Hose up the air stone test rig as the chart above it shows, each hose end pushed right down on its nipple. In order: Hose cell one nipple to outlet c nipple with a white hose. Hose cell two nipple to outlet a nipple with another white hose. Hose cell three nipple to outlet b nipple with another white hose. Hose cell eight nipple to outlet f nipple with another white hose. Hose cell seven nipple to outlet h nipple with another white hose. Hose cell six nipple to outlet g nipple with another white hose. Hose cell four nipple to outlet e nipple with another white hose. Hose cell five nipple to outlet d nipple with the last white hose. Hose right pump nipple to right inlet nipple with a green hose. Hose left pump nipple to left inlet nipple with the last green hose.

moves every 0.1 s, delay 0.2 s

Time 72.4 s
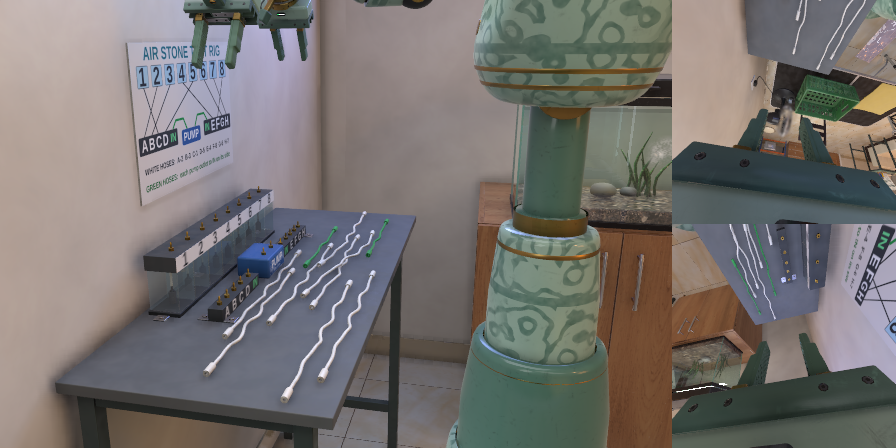C516 R477512615512587548403500523042e542475596 L452513506489586451597500478045e501446477

R500515500e500518496 L500514500e500518498
R500519500e500521496 L501519500e500522498
R500522500e500524496 L501522500e500525499
R500524499e501525497 L500524500e500526499
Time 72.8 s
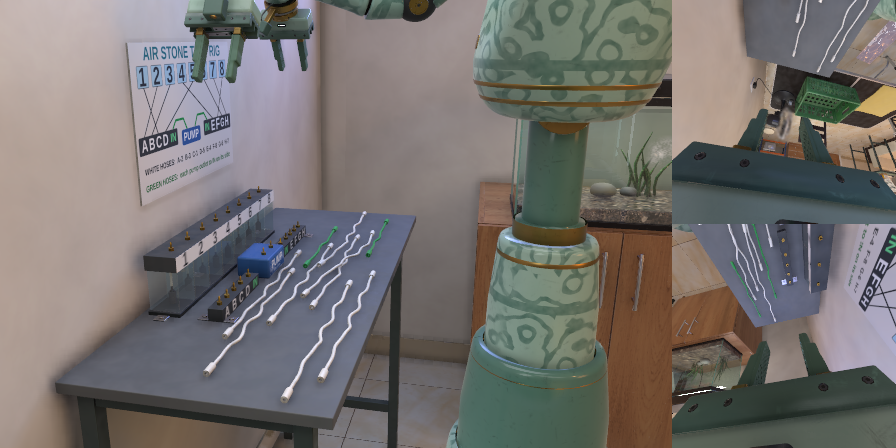C516 R477519615512587548403500523042e542482595 L452519506489587451597500478045e501453477

R501527500e501526497 L500527500e501528500
R501526500e501525497 L500527500e501528500
R501525500e501524498 L501525500e500526499
R500522500e500523498 L501522500e499523498
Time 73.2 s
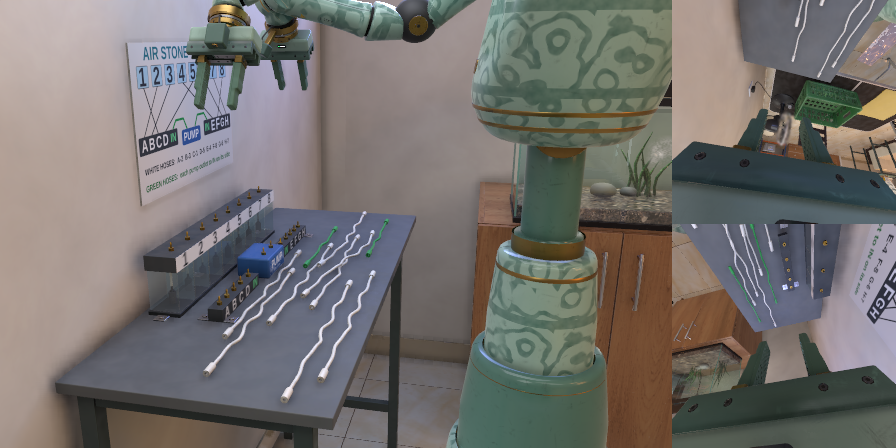C516 R477530615512587548403500523042e542492593 L452530506489586451597500478045e501464477

R501522500e500524497 L501522500e499524498
R501522499500499500500e500524497 L500522500e499524498
R500522500e500524498 L500522500e499524499
R500522500e500524498 L500522500e499524498
